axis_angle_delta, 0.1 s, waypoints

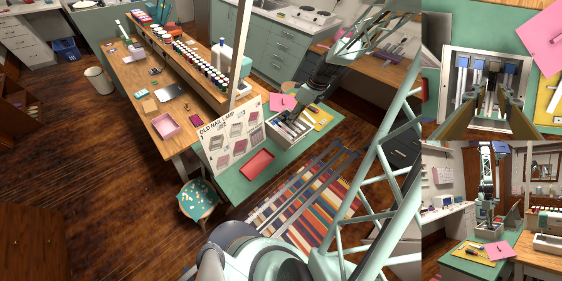R 799 103 913, 0 0 -100, 90 -43 0, 29. Base. Camera 42 245 1565, 48 27 -84, 50 -87 0

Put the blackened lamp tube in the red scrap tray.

position: 0.0 0.0 -2.1; rotation: 0.19 -0.29 -0.94 0.9
base: 0.0 0.0 0.0
